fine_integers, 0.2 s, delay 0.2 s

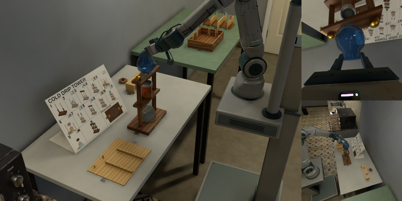R 547 174 412, 74 -29 -60, 37 93 0, 53. Base. Camera -68 1550 1167, 33 -76 -56, -92 -39 -1
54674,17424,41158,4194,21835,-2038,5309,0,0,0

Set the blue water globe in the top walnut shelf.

54617,17417,40110,4187,21829,-2038,4670,6,0,-1
